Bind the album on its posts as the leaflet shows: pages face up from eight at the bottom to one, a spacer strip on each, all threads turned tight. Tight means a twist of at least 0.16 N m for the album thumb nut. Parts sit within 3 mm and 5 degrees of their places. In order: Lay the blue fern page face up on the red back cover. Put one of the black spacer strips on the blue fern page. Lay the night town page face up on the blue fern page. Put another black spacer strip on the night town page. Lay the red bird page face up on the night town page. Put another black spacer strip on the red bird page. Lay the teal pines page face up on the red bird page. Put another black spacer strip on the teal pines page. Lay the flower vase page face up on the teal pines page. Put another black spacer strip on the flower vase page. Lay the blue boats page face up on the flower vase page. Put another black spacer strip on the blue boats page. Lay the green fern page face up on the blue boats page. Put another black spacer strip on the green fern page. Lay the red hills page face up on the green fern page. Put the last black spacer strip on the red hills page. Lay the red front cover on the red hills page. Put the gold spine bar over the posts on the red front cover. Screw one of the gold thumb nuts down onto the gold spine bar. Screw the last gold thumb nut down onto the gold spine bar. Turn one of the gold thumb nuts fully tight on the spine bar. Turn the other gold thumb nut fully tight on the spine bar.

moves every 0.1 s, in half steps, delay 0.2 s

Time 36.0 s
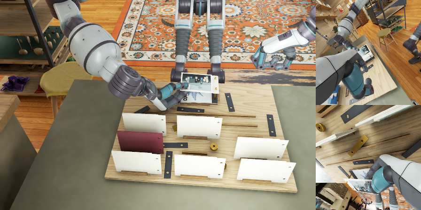C544 R513674449584506554492600501000t521545653i530566654m506566654e405611510 L588657452499600500599501490013t524466634i526419635m509446593e698598519

R504506499502500516500
R504504499502500516500
R503506501502500516500
R503504501501500515500
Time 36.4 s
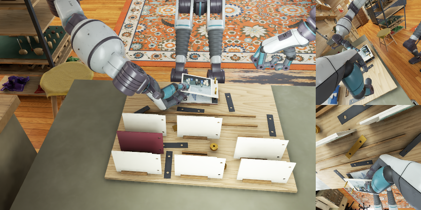C544 R514676449583515554480598502000t521545653i530566654m505566654e407607507 L588657452499600500599501490013t524466634i526419635m509446593e698598519

R502502499501500508500
hold
L500500500
R500500500
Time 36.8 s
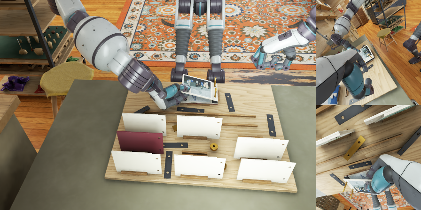C544 R514677448581523554471596503000t521545653i530566654m505566654e409604505 L588657452499600500599501490013t524466634i526419635m509446593e698598519

R500500500498500501500t500509497i500495498m501496498 L501502496
R501500502494498502500t500503499i500498499m500499499 L499516479
R501498502489496504500t500499500i500501500m500501500e496482501 L498532458
R501500502485496505500 L495546438
R500500500483496506500t500499500i500501500m500501500 L494556425e466518453
